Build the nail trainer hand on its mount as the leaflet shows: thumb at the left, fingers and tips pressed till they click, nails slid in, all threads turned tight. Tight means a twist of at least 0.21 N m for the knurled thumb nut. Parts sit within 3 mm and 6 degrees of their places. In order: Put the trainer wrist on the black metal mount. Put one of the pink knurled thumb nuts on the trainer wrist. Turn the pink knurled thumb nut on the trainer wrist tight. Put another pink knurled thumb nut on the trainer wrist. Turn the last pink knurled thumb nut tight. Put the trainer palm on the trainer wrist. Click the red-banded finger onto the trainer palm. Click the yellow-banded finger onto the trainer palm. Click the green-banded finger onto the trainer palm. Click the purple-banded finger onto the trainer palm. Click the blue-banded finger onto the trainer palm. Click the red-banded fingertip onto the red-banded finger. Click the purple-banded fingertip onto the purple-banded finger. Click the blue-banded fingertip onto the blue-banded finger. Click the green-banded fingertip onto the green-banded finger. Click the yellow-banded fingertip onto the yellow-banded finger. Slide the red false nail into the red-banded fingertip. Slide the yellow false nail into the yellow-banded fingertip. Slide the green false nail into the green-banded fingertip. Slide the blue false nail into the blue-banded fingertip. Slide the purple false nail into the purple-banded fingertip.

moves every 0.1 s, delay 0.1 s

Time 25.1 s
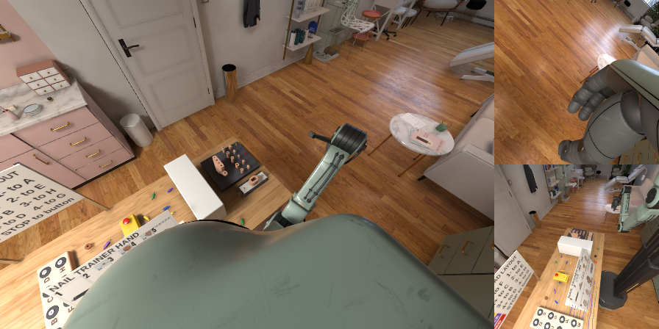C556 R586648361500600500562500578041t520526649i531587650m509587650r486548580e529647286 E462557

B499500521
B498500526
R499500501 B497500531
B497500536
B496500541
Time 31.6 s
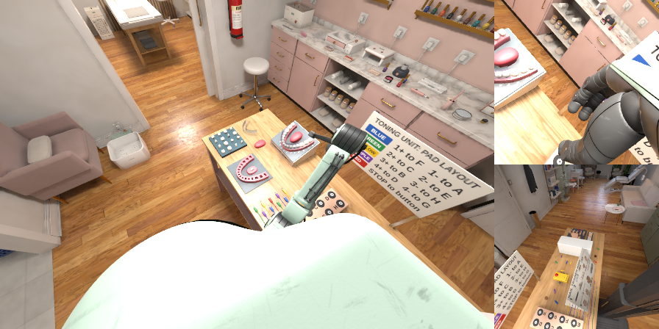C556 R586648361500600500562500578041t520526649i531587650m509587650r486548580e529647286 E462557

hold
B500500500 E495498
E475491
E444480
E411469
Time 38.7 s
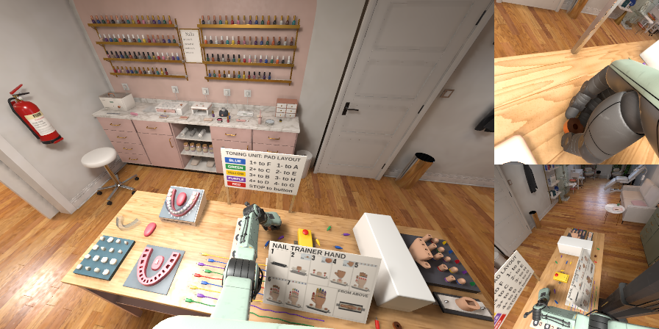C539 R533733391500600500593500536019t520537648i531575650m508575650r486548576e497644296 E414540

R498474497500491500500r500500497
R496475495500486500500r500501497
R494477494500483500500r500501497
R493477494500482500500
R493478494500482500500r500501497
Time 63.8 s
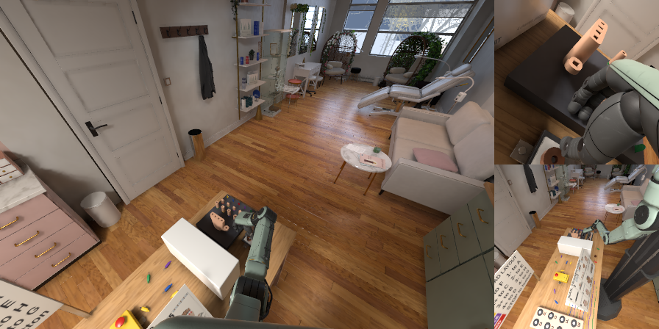C539 R496727380499600500418499557038t518531648i531588650m509588650r486549580e504651286 E414540

Rt503495501i500499500m499498501
Rt504495501i499495499m498493500
Rt505494501i499494500m498491500
Rt505494501m497490500
R502506501t506494501m497489499
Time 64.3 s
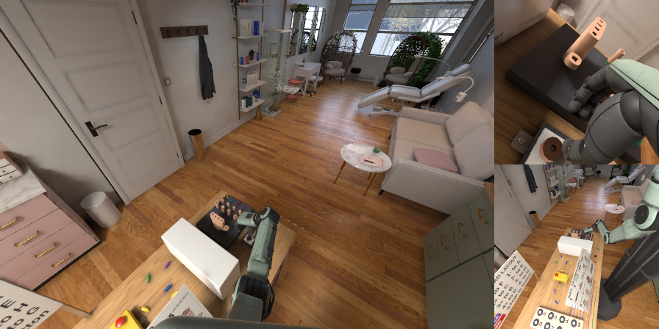C539 R498727380499600501417498556042t516529648i531587650m510593651r486549580e505650287 E414540

R498506505m497488499
R502506504t507495502m498489499
R508505499t504497501i500501500m500496499
R510505497m500501500
Rt502498500m501505500
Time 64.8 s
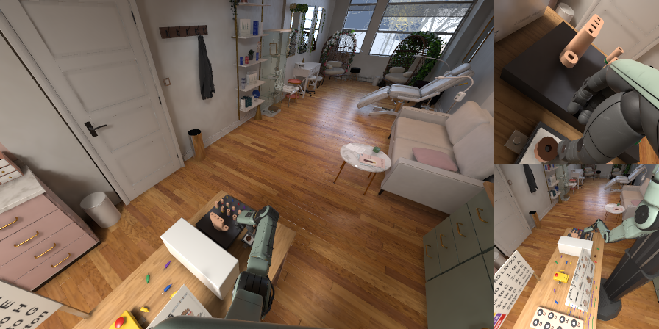C539 R498727382499600500418499557039t521525649i531586650m507580650r486549580e505649288 E414540

Rt501498500
Rm501503500
Rt500497500i499497499
R503505492i499496499m500501500
R505505485t499498500i499496500
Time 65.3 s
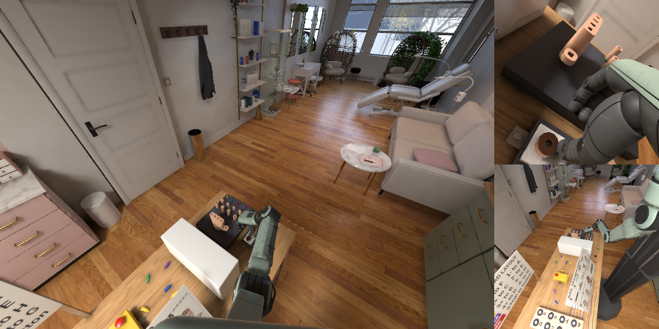C539 R499727382499600500418499557041t522526649i531588650m508585650r486549580e505649289 E414540

R503504481
R499502481t503497501i500500501
R493502483t506498501i501501500
R488501488t507502500
R485501494t507505500
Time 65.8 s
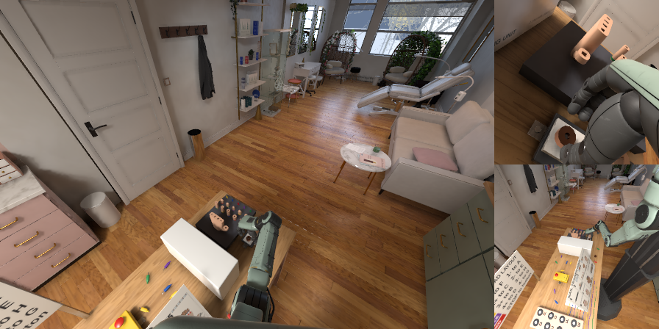C539 R499728374500600500418500557046t516520649i530585650m508586650r486549580e503654280 E414540

R485501500t506508499
R487501506t503511499
R490500511t500511499
R495500514t497509499
R499500517t496507499i500507501m500507502
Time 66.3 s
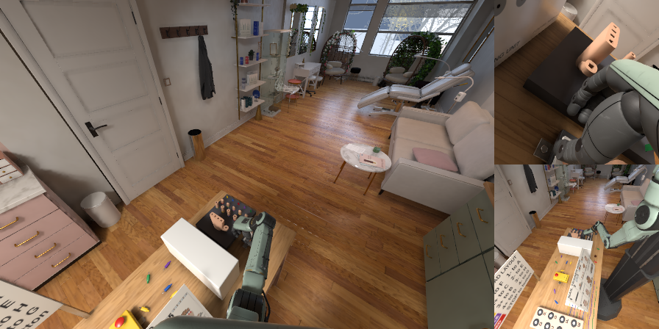C539 R493729374500600499418500557035t525525649i531580649m508580648r486549580e501655280 E414540

R504501517t493504499i500510502m500509503
R509503514t492500500i500512503m501508503
R514504506t496496500i500507501m501507502
R516505499t499495501i500506501
R512505497t500494501
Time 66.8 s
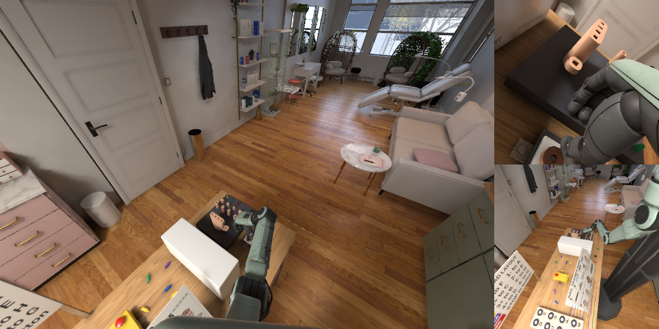C539 R496727381499600500418499557037t519532648i531588650m509588650r486549580e504651286 E414540

Rt501493501i500499500m499499501
Rt502491501i500497500m498495500
Rt503490501i500496500m498494500
R505505498t503490502i500496500m497493500
Rt504490502i500497499m497492500
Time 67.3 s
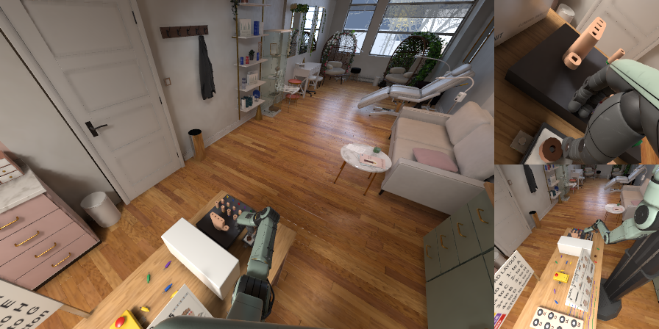C539 R498727381499600501417499556040t517531648i531589651m510592651r486549580e505650287 E414540

R505506498t504489502m497491499
R500505499t504490501m499495499
R494505502t504491501m501500499
R495505503m501502500
R505504500t504496500
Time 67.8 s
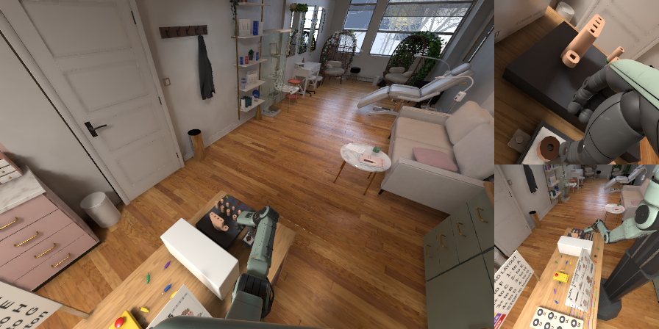C539 R497727382500600500418499557041t518523649i531584649m507583650r486549580e504650288 E414540

R511504497t504499500i500503501m501503501
Rt503500500m501502501
Rt502501500i499500501m500501500
hold
R502505498t502501500i499498500
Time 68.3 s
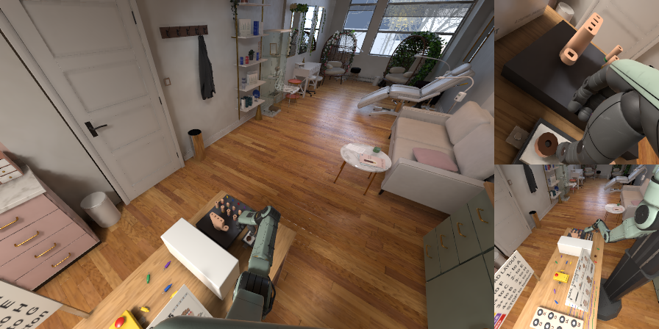C539 R499727382499600500418499557045t521523649i531588650m508586650r486549580e505649289 E414540

R502505496t501502500
R502505492i499497500
R502505488t501502501i499496500
R503505487
R504504485i500499500
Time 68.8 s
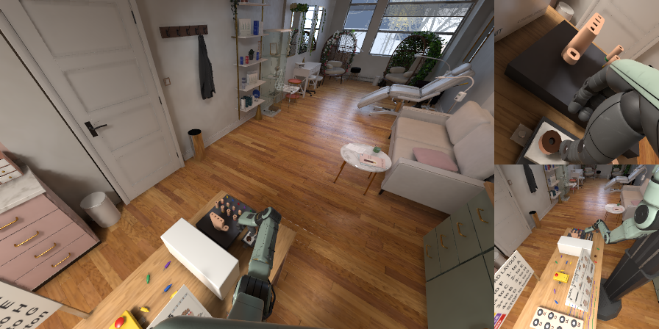C539 R500728379499600501418499557039t517528648i530586650m508586650r486549580e505651285 E414540

R507505480t506497501i501501500
R507506479499494500500t508497500
R504503487500481500500t508498500
R502500497500472500500t500500499
R501500501499473500500t497501500
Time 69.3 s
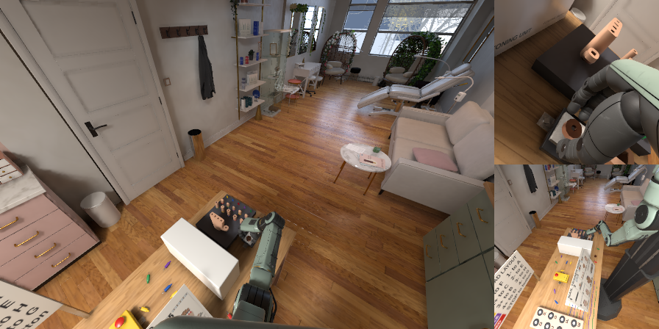C539 R503729372500600501411500545041t523526649i531586650m508586650r486549580e506652284 E414540

R501500501499478500500
R501499500499482500500
R500499499500483500500
R500499499500485500500
R500499500t498501499
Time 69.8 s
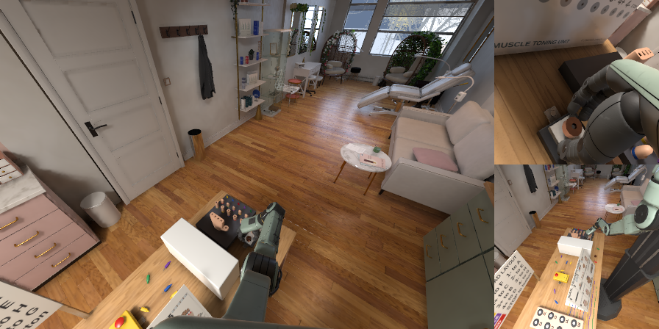C539 R503729372500600500400500505041t521526649i531586650m508586650r486549580e510638300 E414540

R500499501500498500500
hold
Rt500503500i500495500m500497500
Rt500504500i500493499m500495500
Rt500504500i500493499m500495500
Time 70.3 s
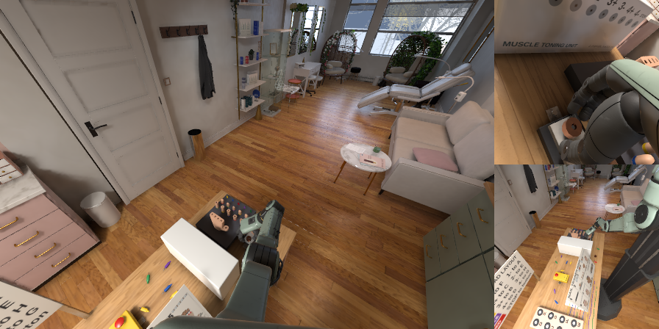C539 R503729372500600500400500498039t519527648i531584650m508585650r486549580e511634303 E414540

R500500501t500504500i500494500m500495500
Rt500504500m500495500
Rt500504500i500495500m500495500
Rt500504500i500494500m500495500
Rt500499500i500499500m500495500
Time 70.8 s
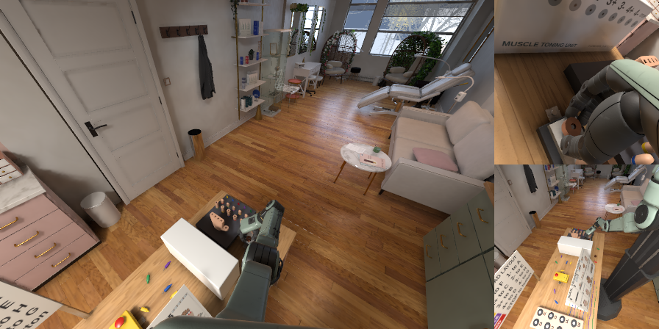C539 R503729372500600500400500498024t519533649i531575650m508577650r486549580e511634304 E414540

Rm500495500
Rt501504499i499496499m500499499
Rt502516496i498490497m500494497r500500498
Rt502523493i498487496m500491495r500500496
R500500500500503500500t502525492i498486495m499489495
R500500500500510500500t502526492i498485495m499489495r500500497
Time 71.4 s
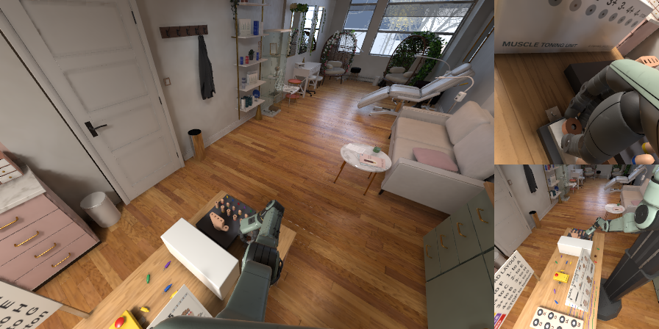C539 R503729372500600500400500498018t520535648i531573650m508572649r486549577e511634304 E414540

R500500500500515500500t503527491i497484495m499489495r500500497
R500500500500517500500t504528490i496484494m500489495r500500497
R500500500500517500500t505528490r500501497
R500500500501521500500t506525492i497486495m500490496r500501497
R500500501501528500500t508528490i497485494m499489495r500501497
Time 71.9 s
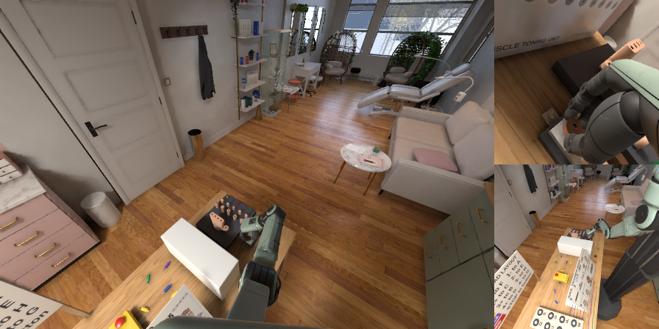C539 R503729372500600499403500524016t516536648i531571650m508571649r486549572e509645293 E414540

R500500501500532500500t509532488i497483493m499487494r500501497
R500500500500534500500t509533487i496482493m499486493r500501497
R500500501501535499500t510533487r500501498
R500499501501534499500t512532487r500501499
R501499501501532500500
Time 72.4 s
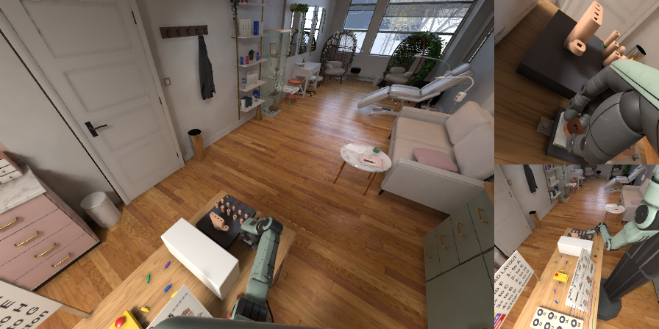C539 R503729372500600499433500575014t512537647i532570650m507572649r486551568e502659272 E414540

R501499502501528500500t516532488
R501499502501517499500
Rt520533488m500484493
R502499501
Rt522533487
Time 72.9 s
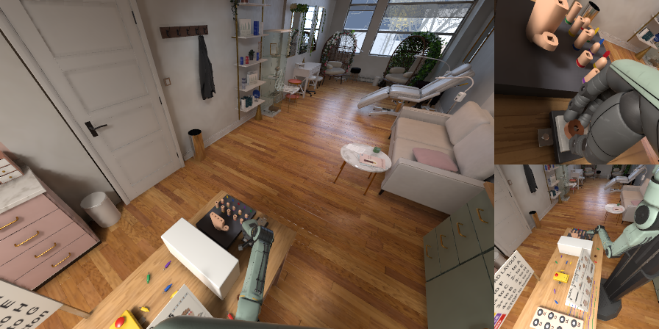C539 R503729372500600500466499594014t509538647i531569649m507573649r486552567e497663262 E414540

Rt516524493i497489496m499488495
Rt504507499i499496499m499497499
R500500500499501500500t498500499i500499499m500501500
Rt498500499i500499499m500502500
R500500499t499500499i500500499m500502500
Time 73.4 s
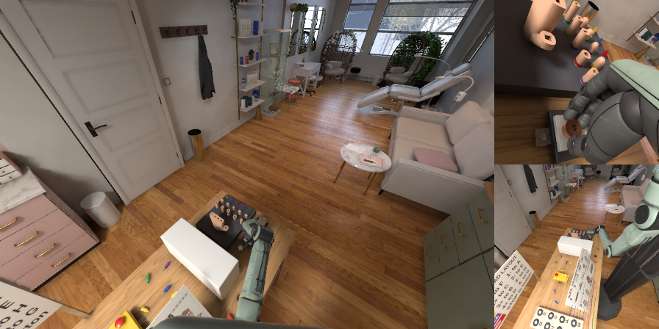C539 R503729372500600500467500594016t510536647i532571650m508572649r486552567e497663262 E414540

Rt499500500m500502500
Rt500497500i500502500m500504500
Rt504494501i500509500m500507500r500498504
Rt507495501i500512500m500507500r500497507
Rt508497501i499508500r500497508
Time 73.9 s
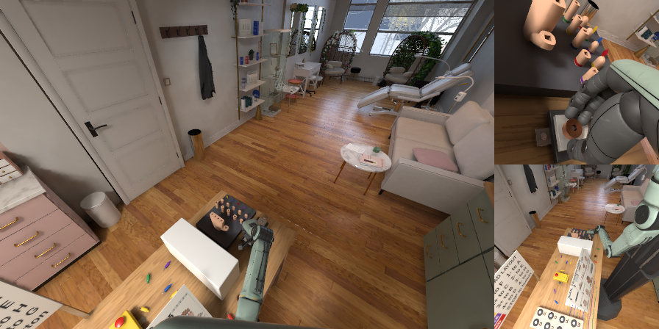C539 R503729372500600500467500594028t511531647i532577649m508579649r486550570e497663262 E414540

Rt506500501m500502501r500499507
Rr500500505
Ri500499500
Rt501500500
Rt501500500r500500501
hold
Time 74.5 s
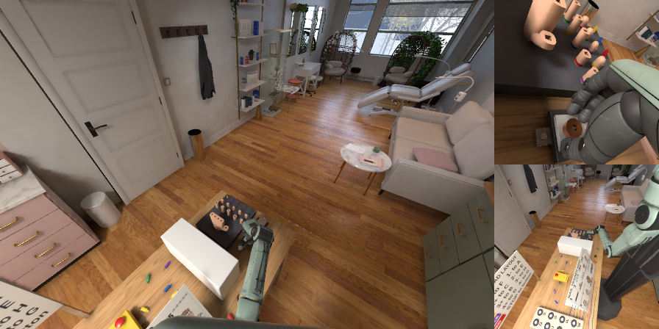C539 R503729372500600500467500594033t519530649i531582649m508583650r486548579e497663262 E414540

hold
R500486499500501500500t500497500i500503501m500502500
R502471497500502500500t500495500i500505501m500504500
R507461490500508500500
R512456483500514500500
R514454479500517500500
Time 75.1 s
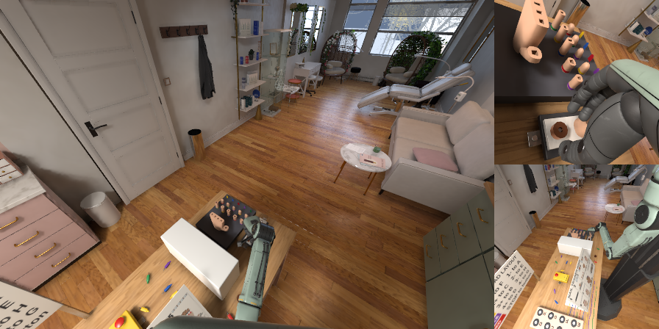C539 R505716369500600501476500597042t519526649i531587650m508586650r486548580e496664258 E414540

R515454477499518500500
R515454479499518500500
R514453481499517500500
R512452484499517500500
R510454486499516500500
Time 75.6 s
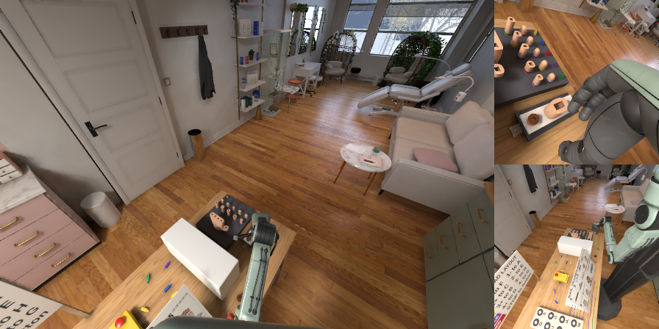C539 R513690358500600501509499600042t519525649i531587650m508587650r486548580e494666250 E414540

R507464490499511500500
R505477494498506500500
R503489498
R501496500499500500500
hold
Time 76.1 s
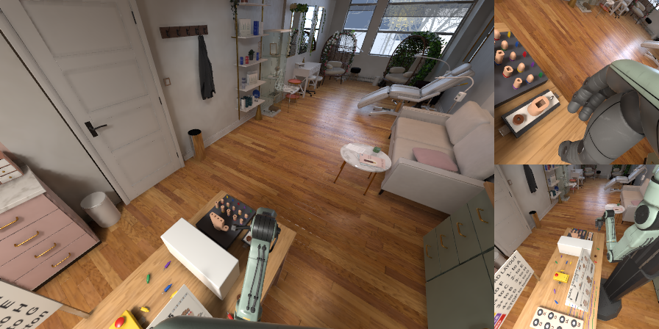C539 R516676354500600500523500597042t519525649i531587650m508587650r486548580e495665253 E414540

hold
hold
B495500501
B487500504
B478500508
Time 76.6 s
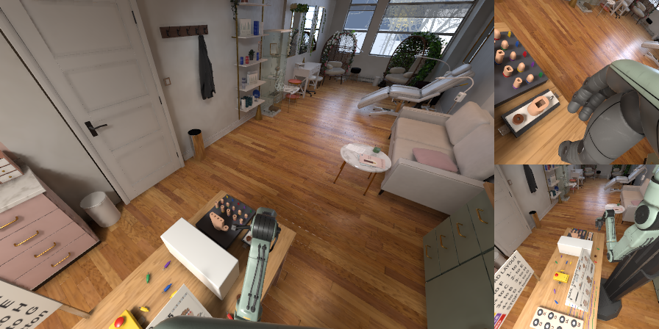C539 R516676354500600500523500597042t519525649i531587650m508587650r486548580e496665254 E414540

B470500511
B462500513
B455499515
B449499517
B445499517
